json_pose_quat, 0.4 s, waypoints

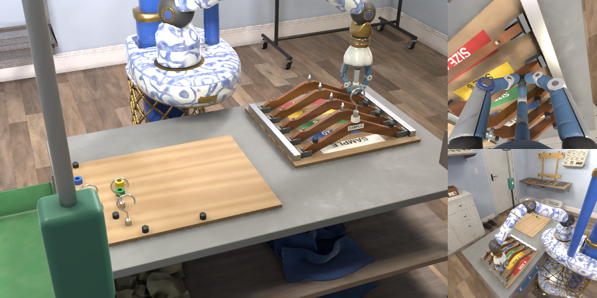R 307 498 69, 3 -4 -100, 86 50 1, 11, tips 0 -14 146, 12 6 146, -12 6 146. Base. Camera 1868 -475 921, -82 28 -51, 33 94 -2
{"arm": {"position": [0.307, 0.498, 0.069], "rotation": [0.023, 0.498, 0.867, -0.009], "gripper": 0.011, "thumb": [0.000, -0.014, 0.146], "index": [0.012, 0.006, 0.146], "middle": [-0.012, 0.006, 0.146]}, "base": [0.000, 0.000, 0.000]}

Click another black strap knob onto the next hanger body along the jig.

{"arm": {"position": [0.307, 0.498, 0.064], "gripper": 0.010}}
